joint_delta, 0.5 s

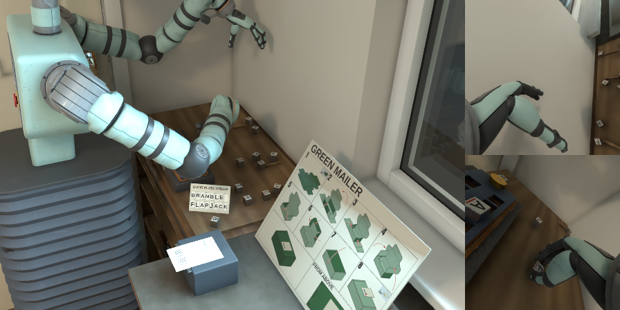R joints 50 22 -51 81 77 -67 -1, 483 25 35, 0 -1 -100, 33 94 -1, 16, tips 13 23 105, 20 53 106, 5 52 106. L joints 66 15 -11 90 69 -123 40, 597 76 335, 18 12 -98, -81 58 -7, 81, tips 12 10 103, 20 -89 104, 5 -89 105. Torso joints 275. Base. Camera -42 -1314 933, 33 77 -55, 92 -39 0

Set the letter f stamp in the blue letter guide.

R502508514538509468527484t501518495i499492498m499491496 L499500500500500500500500t500500500i500500500m500499500 B500500500
